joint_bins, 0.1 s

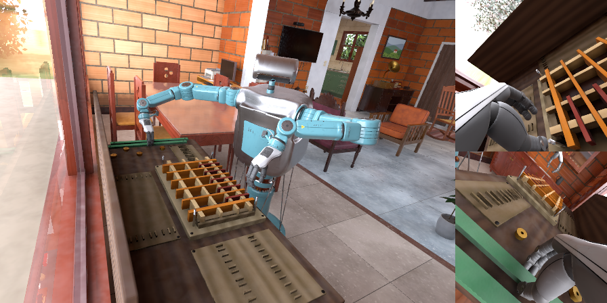R joints 96 72 -105 61 139 -70 -97, 489 -503 -6, 0 0 -100, 35 94 0, 19, tips 15 29 124, 24 62 125, 7 63 125. L joints 129 64 -115 122 65 -65 66, 530 270 132, 0 0 -100, -100 0 0, 40, tips 15 -19 124, 23 -74 125, 6 -74 125. Torso joints 203. Base. Camera 1230 682 586, -71 -58 -40, -67 73 13

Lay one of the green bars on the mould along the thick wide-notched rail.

134 131 130 135 121 127 137 11 128 128 128 128 128 128 128 128 128 128 128 128 128 128 128 128 106 128 128 128 128 128 128 128 128 128 128 128 128 128
